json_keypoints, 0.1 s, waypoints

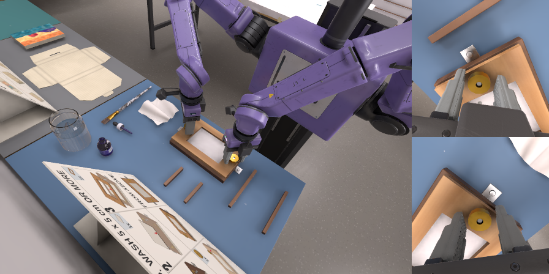R 392 -213 828, 0 0 -100, -57 -82 0, 42. L 374 -21 827, 0 0 -100, 82 -57 0, 42. Base. Camera 760 119 1395, -52 -35 -78, -68 72 13
{"right": {"points": [392.2, -213.3, 948.3, 409.5, -187.6, 828.3, 374.1, -238.5, 828.3]}, "left": {"points": [373.5, -21.2, 946.7, 399.1, -38.5, 826.7, 348.2, -3.4, 826.7]}, "base": [0.0, 0.0, 0.000]}

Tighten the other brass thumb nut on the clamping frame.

{"right": {"points": [391.8, -212.0, 948.3, 408.5, -186.0, 828.3, 374.8, -238.1, 828.4]}, "left": {"points": [373.8, -20.3, 946.2, 400.0, -36.8, 826.2, 347.9, -3.4, 826.2]}, "base": [0.3, 0.0, -0.001]}
